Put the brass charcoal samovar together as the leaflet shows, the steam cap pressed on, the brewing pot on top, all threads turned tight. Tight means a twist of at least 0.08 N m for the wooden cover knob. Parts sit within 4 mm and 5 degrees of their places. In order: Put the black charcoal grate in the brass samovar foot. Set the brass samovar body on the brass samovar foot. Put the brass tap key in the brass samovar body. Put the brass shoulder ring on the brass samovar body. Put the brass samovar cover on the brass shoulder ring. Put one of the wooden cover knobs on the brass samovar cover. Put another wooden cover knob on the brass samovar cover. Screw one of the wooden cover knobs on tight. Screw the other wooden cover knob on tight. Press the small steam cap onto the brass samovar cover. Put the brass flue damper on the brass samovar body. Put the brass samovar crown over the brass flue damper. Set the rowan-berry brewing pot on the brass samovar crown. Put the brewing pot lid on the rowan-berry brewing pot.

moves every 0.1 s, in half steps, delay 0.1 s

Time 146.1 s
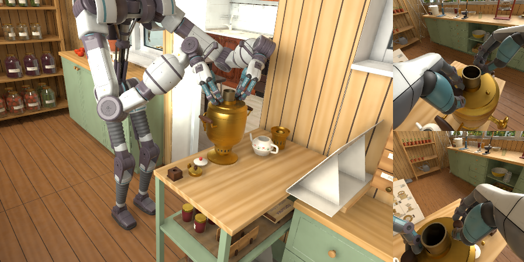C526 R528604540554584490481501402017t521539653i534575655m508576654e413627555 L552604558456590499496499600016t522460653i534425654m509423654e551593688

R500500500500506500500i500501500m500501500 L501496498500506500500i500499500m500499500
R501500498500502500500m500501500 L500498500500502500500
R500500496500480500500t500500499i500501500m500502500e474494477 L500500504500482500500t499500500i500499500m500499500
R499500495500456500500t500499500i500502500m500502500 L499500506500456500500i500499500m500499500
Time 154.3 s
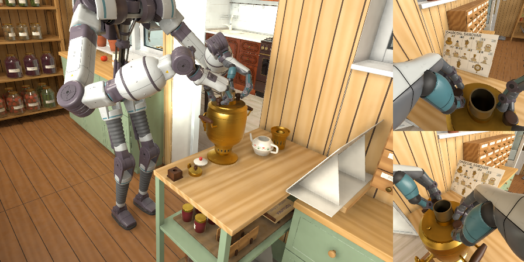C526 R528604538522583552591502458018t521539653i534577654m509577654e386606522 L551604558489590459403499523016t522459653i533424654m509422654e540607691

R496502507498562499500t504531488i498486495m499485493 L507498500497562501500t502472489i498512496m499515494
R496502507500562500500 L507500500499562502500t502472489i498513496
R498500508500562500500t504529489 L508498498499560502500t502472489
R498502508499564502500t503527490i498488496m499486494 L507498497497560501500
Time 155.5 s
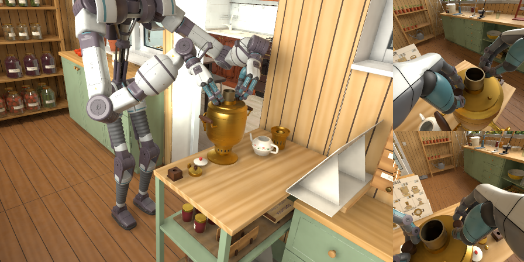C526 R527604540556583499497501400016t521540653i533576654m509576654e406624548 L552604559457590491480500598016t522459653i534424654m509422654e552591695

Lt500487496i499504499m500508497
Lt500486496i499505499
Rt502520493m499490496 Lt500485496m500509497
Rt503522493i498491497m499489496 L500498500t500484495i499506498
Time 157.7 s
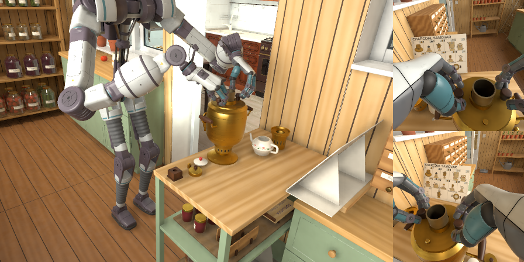C526 R528604539532584544579502439027t521535653i533582654m509582655e385607523 L551603559479589460410499544027t521465653i534419655m509418655e543603697

R507498493502434497500 L494502499503438499500
R504498493503446499500 L494502499503448499500
R504498498503468499500 L496500500504470498500
L497500501504488498500
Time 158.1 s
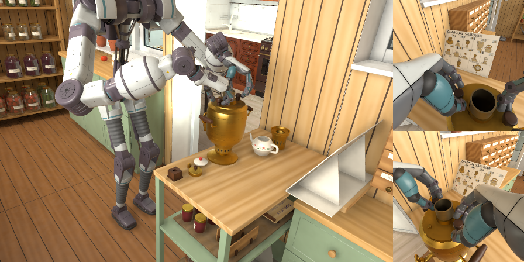C526 R528604538511583555598502478027t521534653i534582654m509582655e390600517 L551603559497589455400498505028t521466653i534418654m509418655e538609685

hold
L500500500
hold
hold
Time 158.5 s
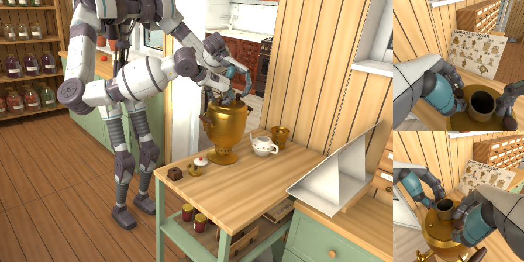C526 R528604539510583555598501480027t521534653i534582654m509582655e390600518 L551603559498590457400499502028t521466653i534418654m509418655e538609684

hold
L501502498
hold
L500502500
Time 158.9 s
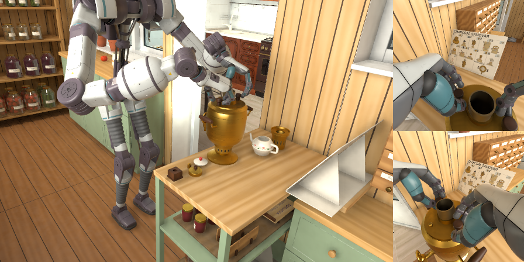C526 R528604538511583555598501480027t521534653i534582654m509582655e390600518 L551604559498590457400499502028t521466653i534418654m509418655e538609683

hold
hold
R500500500500496500500t501503500i500498500m500496500 L501500498500498500500t500497500i500502500m500504500
R503498499500494500500t501504500i500496500m500495500 L503500499500494500500t500495500i500504500m500505500
R503498499500494500500t500504500m500495500 L501500498500494500500m500505500
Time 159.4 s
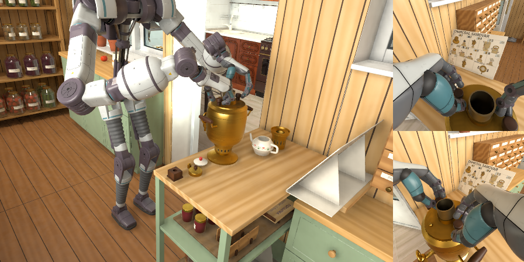C526 R528604538510583555598501481024t521536653i534581654m509580655e391600517 L551604559499590457400499501025t521465653i534419654m509420655e538609683

R500500500500498500500t500504500i500496500m500500499 Lt500496500i500504500m500504500
R497500501500514500500t500504499i500499500m500497499 L502500501500514500500t501500500i500499501m500501500e511490521
R496500502500534500500t502517495i499493498m499490496 L503500502500532500500t501487496i499504498m499506497
R495502504500550500500t503528490i498488496m499485494 L506500501500548500500t502475491i498510496m499512494
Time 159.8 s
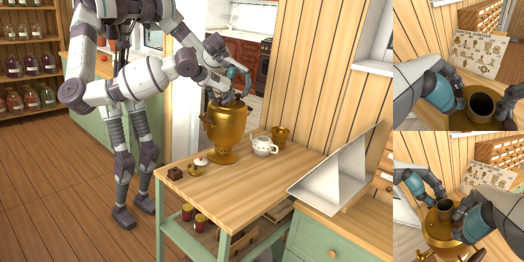C526 R528604538512583555597501476019t521538653i534578654m509578654e389601518 L552604558497590457400499506021t522463653i534422655m509422655e540608686

R494502506500558500500t504532488i498485495m499484493 L506500501499556502500t502469488i498514495m499515493e525470567
R494502506500562500500t503530488i498486495 L507498500497558501500t502469488m499515493
R494502506499564502500m499484494 L507498500497560501500t502469488i498513496m499516493
R496502507499564502500t503528489m499485494 L507500500497560501500i498512496
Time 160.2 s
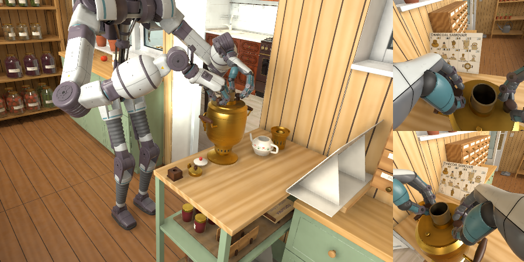C526 R528604539533583545579502439015t522540652i534576654m509577654e384608523 L551604558481590462410499544015t523459652i534425653m508423654e545601698

R498502508497562501500t503526490i498487495 L507500500499560502500t502470488
R498502508498562499500t503524491i498488496m499486494 L508500498499560502500t501472489i498511496m500515494
R498502508500564500500t502522493i498490497m499487495 L507500497498560503500t501474490i498510496m500514494
R500502507499564502500t502521493m499488495 L507500497498560503500t500475491i498509497m500513495
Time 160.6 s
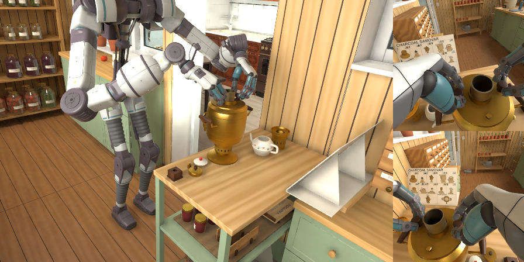C526 R527604539550583525544501410016t522540652i534576654m510577654e390617534 L552604558466590474437499577015t523459652i534425653m508423654e550594702

R502502508499562502500t502520494i498491497 L507500497499558502500t500476491
R502502508501556503500t502520494m499489496 L505500496497552501500t500477492
R500502507501546503500t502519494m499490496e564512537 L505500496499544502500i499509497m500513495
R502502504498528503500i498492497 L502498497499526502500
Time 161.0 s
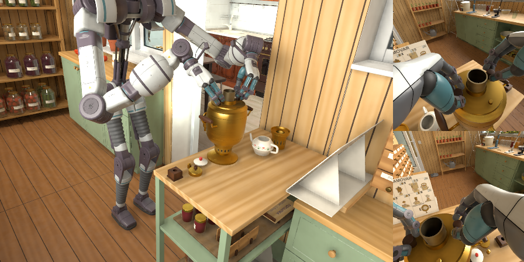C526 R527604540556583503504502400016t522540653i534576654m510577654e404623545 L552604559458590488471500596015t523459652i533425653m508423654e553590697

R502502501 L501500498499510502500t499478492m500512495
Lt499481494i498507498m499511496
Rt502521493i498491497m499489496 Lt498486496i499504499m499509497
Rt502519494m499490496
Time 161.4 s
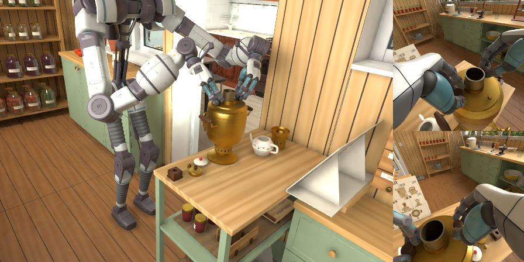C526 R527604540555583498495500400016t522540653i534576654m509577654e406623545 L552604558456590491479500598016t522460652i534425654m509423654e553590696

Rt501517495i499492498m499491497
Rt502520493i499491497m499490496 L502500501
Rt502522493i499489497m499488496
Rm500489496
Lt498484495i499506498m500510496
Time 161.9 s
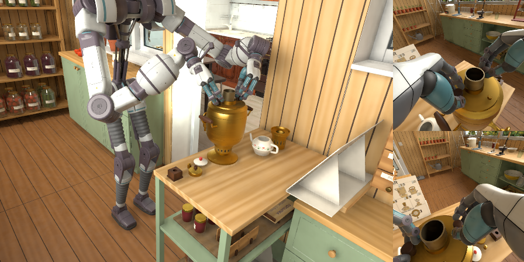C526 R527604540555583498495500400016t522540653i534576654m508576654e406623545 L552604558456589491479500598016t522460653i534424654m508423654e553590696

Rt501521493i498490497 Lt498482494i498507498m500511496
Rt501520493i498491497m499490496 Lt498483494i498506498m500510496
R503502499500502500500t500510497i499495498m500495498 L502498501500502500500t499492498i499503499m500505498
R502500501500504500500t500501500i501500500m500499500 L502498501500504500500t501500500i501500500m499500500
